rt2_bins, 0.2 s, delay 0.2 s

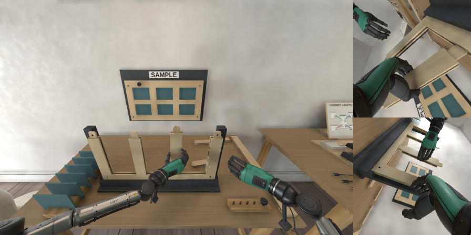R 490 -290 990, 94 -12 -31, 16 98 8, 67, tips 15 6 124, 21 88 126, 4 87 126, -13 88 122, -28 90 109. L 566 1 988, 100 0 2, 0 100 4, 46, tips 15 -15 124, 21 -76 125, 4 -76 125, -12 -78 122, -28 -72 109. Base. Head 0 24. Camera 112 0 1425, 90 0 -44, 0 -100 0

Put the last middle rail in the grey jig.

0 128 128 128 128 128 128 77 128 128 128 128 128 128 128 128 128 128 128 128 128 128 128 128 128 124 128 128 128 171 128 128 128 128 128 128 128 128 128 128 128 128 128 128 128 128 128 128 128 128
